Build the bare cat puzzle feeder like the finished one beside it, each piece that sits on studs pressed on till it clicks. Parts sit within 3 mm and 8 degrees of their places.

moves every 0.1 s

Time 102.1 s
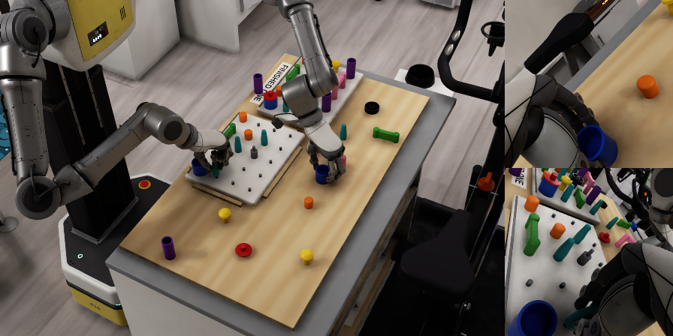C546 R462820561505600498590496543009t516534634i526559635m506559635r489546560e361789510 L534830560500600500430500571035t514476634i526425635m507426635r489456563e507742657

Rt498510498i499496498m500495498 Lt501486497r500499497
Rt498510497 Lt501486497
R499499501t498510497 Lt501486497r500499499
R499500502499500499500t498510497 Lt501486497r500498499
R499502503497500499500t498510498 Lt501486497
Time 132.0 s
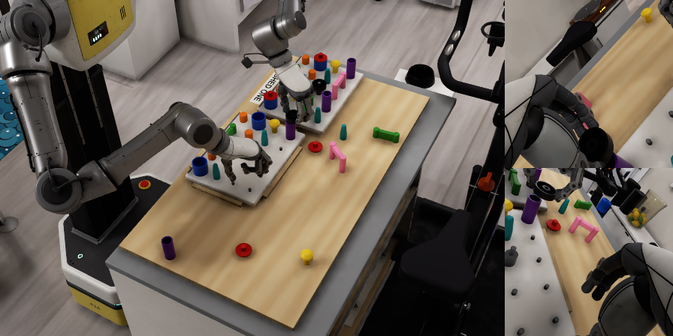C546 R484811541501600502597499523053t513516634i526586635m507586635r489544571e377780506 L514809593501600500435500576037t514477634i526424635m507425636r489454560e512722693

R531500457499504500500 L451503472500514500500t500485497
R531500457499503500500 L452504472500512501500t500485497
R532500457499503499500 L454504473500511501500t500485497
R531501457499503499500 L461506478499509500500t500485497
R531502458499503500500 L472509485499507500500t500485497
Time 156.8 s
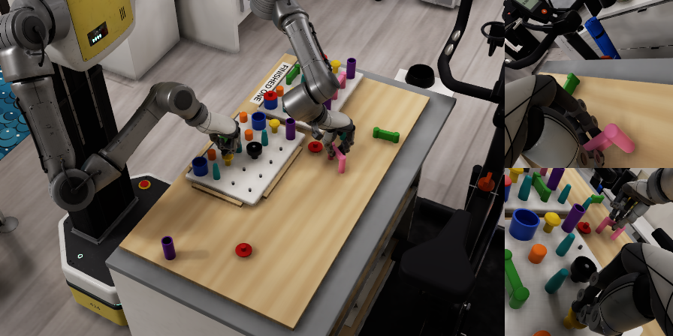C546 R469819573499600500600501502000t518548633i528554635m506546630r489544567e376799525 L545825574500600500408500461010t516465634i526439635m507440636r489453560e503744644

R499510499t500503499i497494498r500500501 Lt496486496
R500514499t500502499 Lt496486496
R500517498 Lt496486496
R501519498 Lt496486496
Rt500502500 Lt496486496
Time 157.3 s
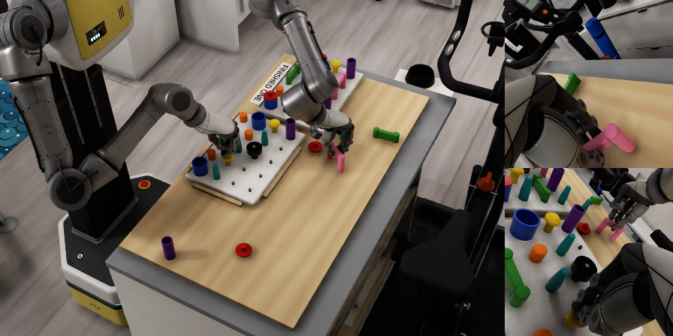C546 R468819573501600500600499502000t518549632i528554636m506547631r489544568e375799525 L544824574500600500408500461010t516465634i526439635m507440636r489453560e502744644

Rt500502500 Lt496486496
Rt500502500 Lt496486495m500507496
Rt500502500 Lt496486495
R501514499t499500500i497495498m501507503r500500501 Lt496486496
R502504499t498490502i499504501m501517505r500499502 Lt496486496m499507497
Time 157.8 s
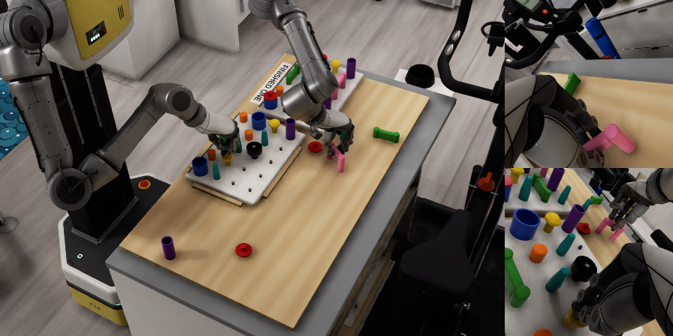C546 R468819573500600500600500502000t518549632i528555636m506547631r489544568e375799525 L544824574500600500408500461010t516465634i526439635m507440635r489453560e502745644

R502499500t496478502i499519501m501523504r500499503 Lt496486496
R501498500t496474502i499523500m501525504r500499503 Lt496486496
R499498501t496478500i498523498m500524502r500500502 Lt496486496
Rt498490500i499511499m500514501 Lt496486496
Rt500497500m500506501 Lt496486496
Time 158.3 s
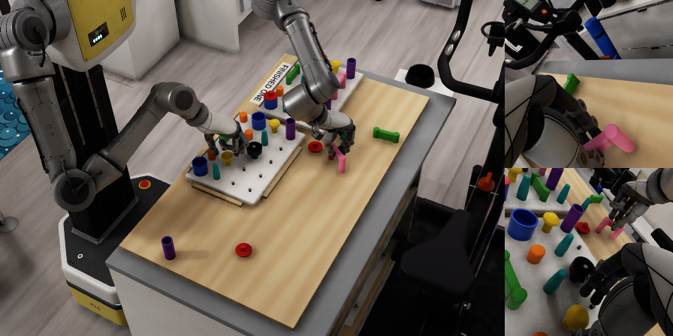C546 R469819573499600500600501502043t514521634i526580635m507580635r489543571e376799525 L545824574500600500408500461010t516465634i526439635m507440636r489453560e503744644

Ri500499500m500500501 Lt496486496
Rt500501500m500499500 Lt496486496
Lt496486496
Lt496486496
Lt496486496
L498494501500501500500t496486496
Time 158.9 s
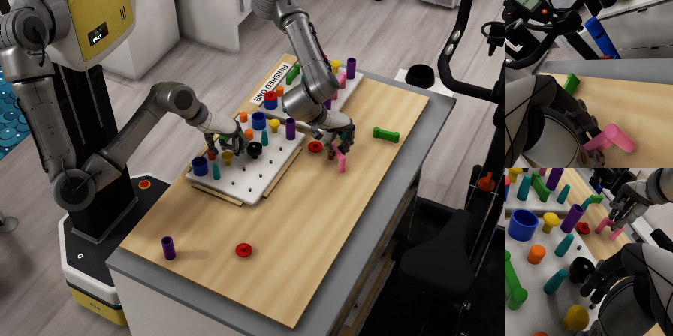C546 R469819573500600500600500502042t514522634i526580635m507580635r489543572e376799525 L545824574500600500408500461010t516465634i526439635m507440636r489453560e503744644

L495485501500502500500t496486496
L489478501500505500500t496486496
L480476502500511500500t496486496
R499496498 L474479503500516500500t496486495
R500490494 L471486504500518500500t496486495e507495521
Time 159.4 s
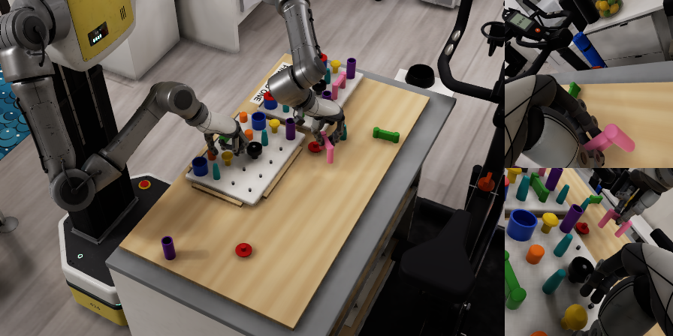C546 R469818572500600500600500502042t514522634i526580635m507580635r489543572e376799525 L536814575501600500402501478010t516465634i526439635m507440636r489453560e507738652

R502486485 L471492503500519501500t496486495
R505486472500499500500 L472496503500520501500t496486496i498507498
R507488460500498500500 L473497502500520501500t496486496
R508491453500498500500 L472498502500519501500t496486496
R509493451500498500500 L472499502500519500500t496486496i499507497
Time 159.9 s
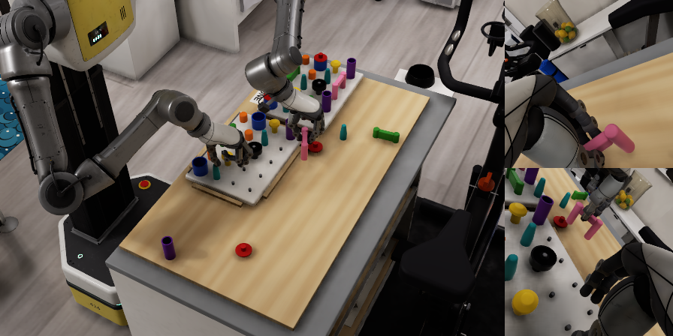C546 R472812554499600500600501505042t514522634i526580635m507580635r489543572e374791515 L522813576500600500401500514010t516465634i525439636m507440636r489453560e510736662

R509496450500498499500 L473500503500519500500t496486496
R509498450500498499500 L472499503500520501500t496486496
R508499450500498500500 L471499503500520501500t496485496
R508500450500498500500 L471499503500518501500t496485496
R509502450499498500500 L473499503500515500500t496486495
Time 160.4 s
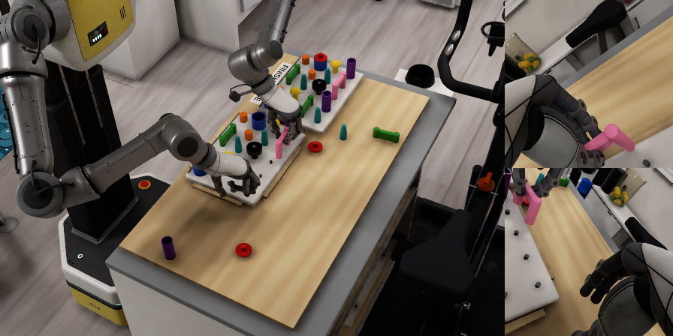C546 R476812527499600501600501509042t514522634i526579635m507580635r489543572e368780504 L507813578500600500412500547010t516465634i526440635m507440636r489453560e511734668

R509505450499498499500 L479499502500511500500t496486495
R509509451500498499500 L489500502500506501500t496486495
R507514456 Lt496486496
R506519464499499500500 Lt496486496
R504522474 L500499501t496486496
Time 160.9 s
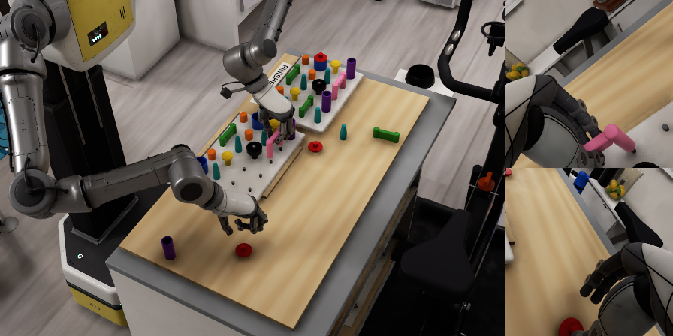C546 R480819503499600500599501512042t514522634i526579635m507580635r489543572e367774499 L503813578500600500416500554010t516466634i526440635m507440636r489453560e512733669

R502521486 Lt496485496
R500516495 Lt496485496
Lt496485495
Lt496485495
Lt496485495
R500500501 Lt496486496
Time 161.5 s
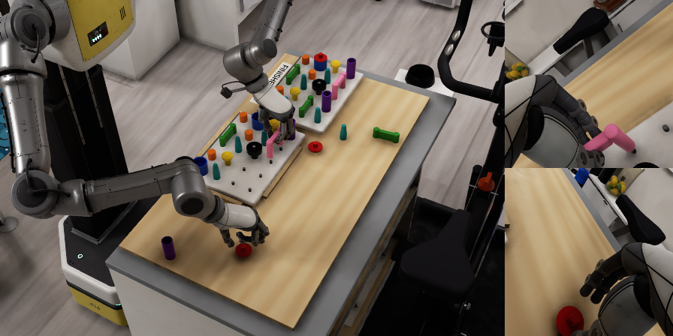C546 R480825501500600500599500512042t514522634i526579635m507580635r489543572e367775500 L503813578500600500416500554009t516465634i526440635m507440636r489453560e512733669

Lt496486496
Lt496486496
Lt496485495
R499498502 Lt496485495
Lt496485495
Lt496486496
Lt496486496
Lt496486496
Lt496485495i498506498
Rt500502500i500499500m500498500 Lt496485495
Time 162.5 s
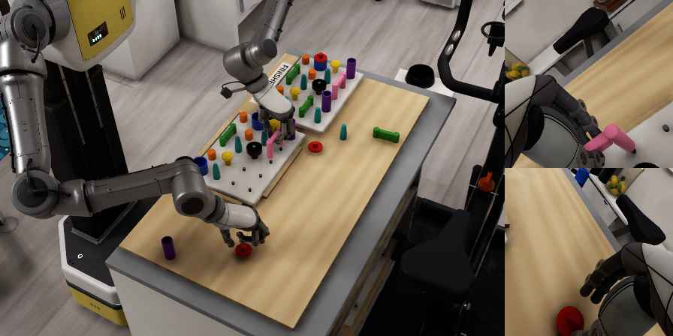C546 R480825501500600500599500512042t514522634i526579635m507580635r489543572e368775500 L503813578500600500416500553010t516465634i526440635m507440636r489453560e512733669

R499504502t501505500i500495500m500495500 L500503502500499500500t496485495
R499510502t501505500m500495500 L501508503500498500500t496486496
R500512502t501505500i500495500m500495500 L501510502t496486496
R500511501t501504500i500495500m500495500 L501509501t496486496
R499507501t501504500i500495500m500495500 L500507501t496486496
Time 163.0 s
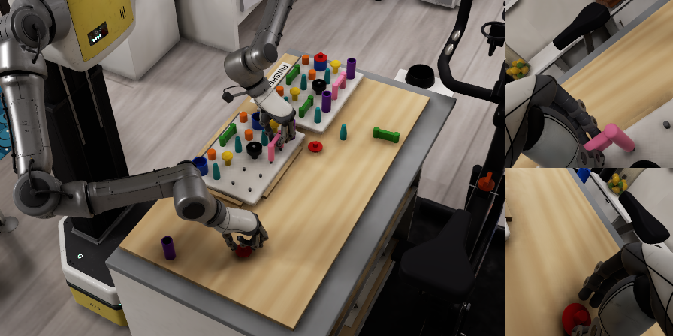C546 R480830501500600500599501512029t515528634i526573635m507573635r489543572e368777502 L504817578499600500415499552010t516465634i525439635m507440636r489453560e511735669

R499503501t501504500i500495500m500495500 L499505501t496486496
Rt501504500i500495500m500495500 L499504501t496486496
R500500501t501504500i500495500m500495500 L499505501t496486496
Rt501504500i500495500m500495500 L499503501t495486495
Rt501504500i500495500m500495500 Lt495486495
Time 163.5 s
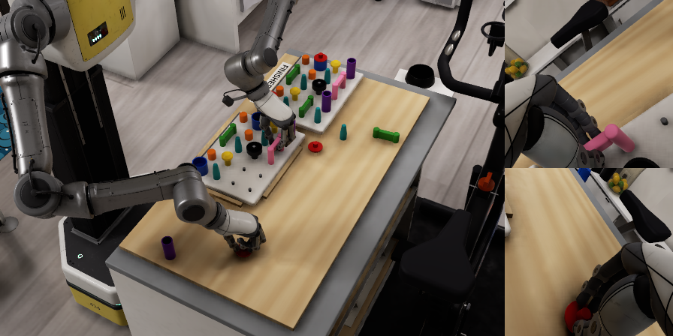C546 R480831501500600500599500512016t516533634i526565635m507565636r489543572e368778502 L504819578499600500415499552010t516465634i525439635m507440636r489453560e511737669

Rt501505500i500495500m500495500 L500500502t495486496
Rt501505500i500495500m500494500 Lt495486496
Rt501505500i500495500m500494500 Lt495486496
Rt500502499i500499499m500499499 Lt495486496
Rt501507498i499497499m500498498r500500499 Lt495486496
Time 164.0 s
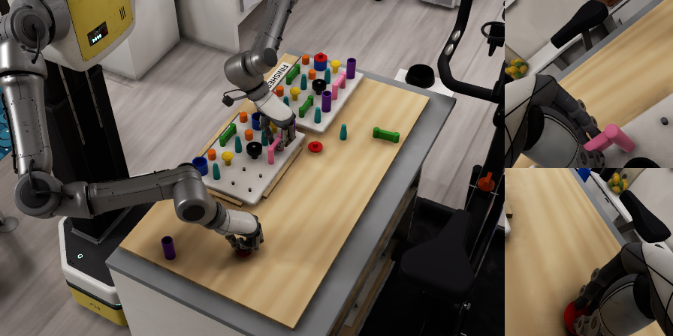C546 R480831501500600500599500512007t516537635i526560636m507560636r489543572e368778502 L504819578500600500415499552010t516465634i525439635m507440636r489453560e511737669

Rt501513496i498495498m499495497r500500497 Lt495486496
Rt502516495i498493498m499493497 Lt495486495
Rt501515495i498493497r500500497 Lt495486495
Rt501511497i499494498m500495498r500500497 Lt495483494i499508497m499508496
Rt501510497r500500497 L500501502t498471488i498514494m499514492r500501501
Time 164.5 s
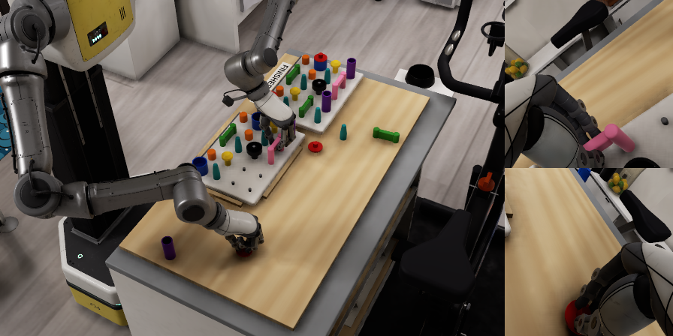C546 R480831501500600500599500512005t517538634i526560636m506559635r489543567e368778502 L504819578500600500415499552009t516465634i525440635m507440635r489453560e511737669

Rt501510497r500500497 L500503502t500461481i496519491m498519489
Rt501511497r500501497 L500506502t500460480
Rt501511497r500501497 L500509503t500461481m497518490r500499499
Rt500511497r500501497 L500512503t500461481
Rt500510497 L500515504t505461481i500519492m497519490
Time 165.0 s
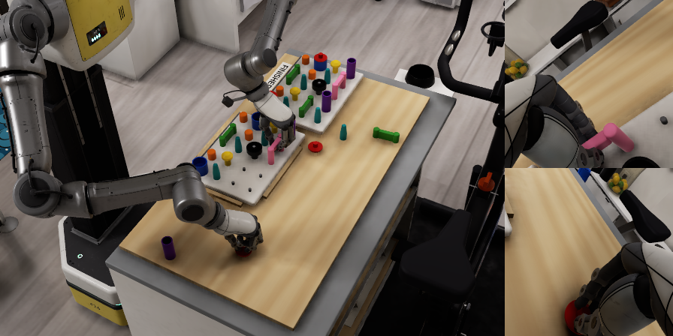C546 R480831501500600500599500512005t517538634i526560636m507560635r489545562e368778502 L504820578500600500415500552007t516464633i521440635m508441635r489453560e511738669

R501499501t500510497r500501498 L500515504t505461481
Rt500510497 Lt505461481i500519491
Rt500510497r500502499 Lt505461481
Rt500510497 Lt505461481
R501498501t500510497 L501513504t504467486i498516493m500515492
R500491502t500510497 L500507503t501487496i499506498m500506497
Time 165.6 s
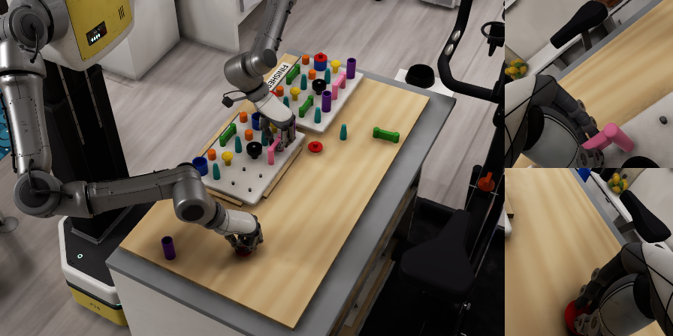C546 R480831501500600500599500512005t516538634i526560636m507560635r489547560e368778502 L504820578500600500415500552007t516464633i524441635m508441634r489453560e511738669

R499481503t500510497 L500500502t500500499i499500500m498500500
R496471509500499500500t500510497 L500498501500500500500t500501500i499499500m496500500
R492464517500498500500t500510497 L500498502m499500500
R486464528500496500500t500511497 L501491503t500499500i500499500m500499500
R482470536500495500500t500513496i498493498 L504482504500499499500t500500499i500497500m500497500
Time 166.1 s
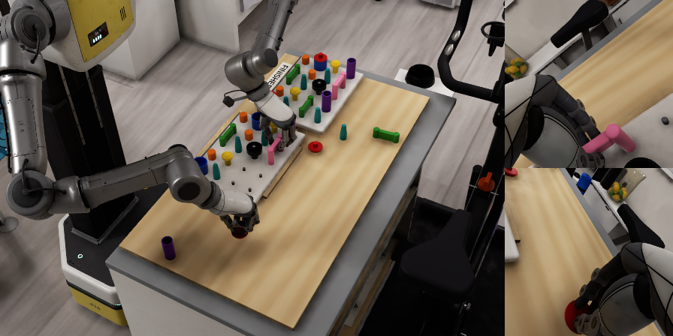C546 R477817508500600499599500515005t517538634i526560636m507560635r489547560e365773499 L504819579500600500415499552013t516468634i524439635m506439635r489453560e511737669

R479479543501494500500t500514495i498492497m500494497 L514478505500496500500t499504499i500492500m500491500r500501503
R477486546501494501500t500515495 L525479507500493500500t499507500i501489501m500488501r500501505
R477492548501493501500t500514495 L537485510500489500500t498509501i501487501m501487501r500501506
R477495549501492500500t500514495 L545490513500485500500t498510500i501488500m501488500r500501506
R476498549500492500500t500514495 L548495515500483500500t498510500i501488500m500488500r500501505
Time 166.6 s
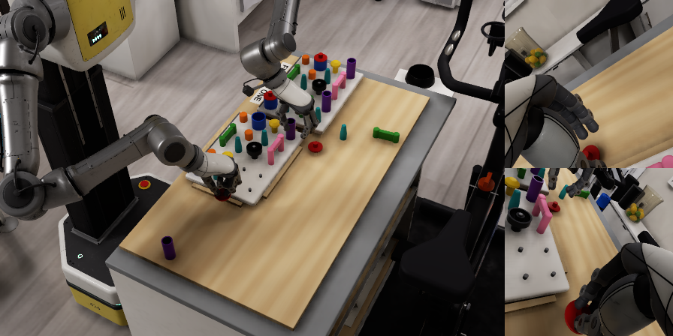C546 R467809531501600500596499526005t517539634i526560636m507560635r489547560e360775499 L520810582500600501407499538038t514477634i525424636m507424635r489455567e512731673

R476500549500492501500t500514495 L549497515499483499500t498510500i501488500m500488500r500502504
R476500549501492501500t500514495 L548499514499482499500t499506500
R476501549501493501500t500514495 L548500514500482499500r500501502
R478502546501494500500t500514495 L547500513500482499500r500500501
R479503542500494500500t500514495 L547500513500482499500
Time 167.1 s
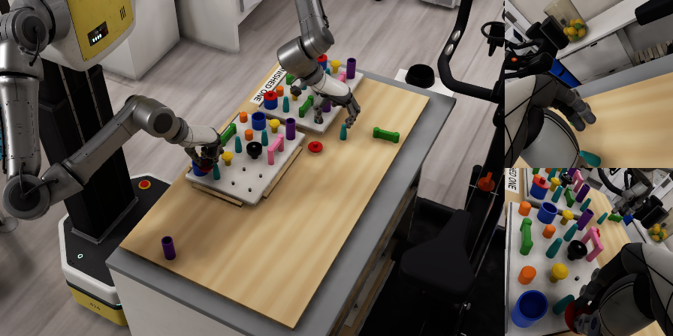C546 R455810557500600500592500538005t517539634i526559636m507559635r489547560e359782505 L546810588499600500400499506058t513486634i526412636m507412635r489457571e512731673

R483504533500495500500t500514495 L547502514500482499500
R489506522t500514495 L548504514500482499500
R494505512t500514495 L548508513500483499500
R497502504501499501500t500514496 L547511513500484499500
Rt500514496 L541516511500487499500
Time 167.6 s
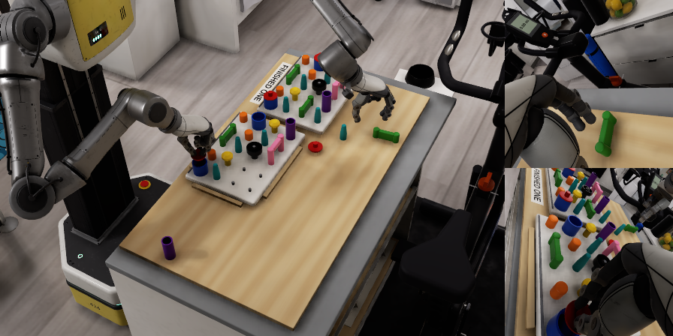C546 R451812567500600500590500543005t517538634i526559636m507559635r489547560e359787509 L572814594499600500403499475059t513487634i526412636m507412635r489456571e510735663

Rt500514496 L532521509500490498500
Rt500515495 L520522506500494498500
Rt500515495 L509519504
Rt500514495 L502512502
Rt500514495 L499505501500500499500
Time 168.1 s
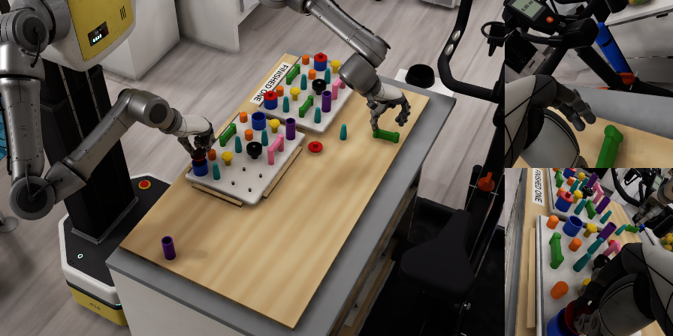C546 R451812567500600501590500543005t517539634i526559636m507559635r489547560e359787508 L582823597500600500406500465059t513487634i526412636m507412635r489456571e506741653

Rt500514495 L498500500
Rt500514495
Rt499514496
Rt499514496
Rt499514496
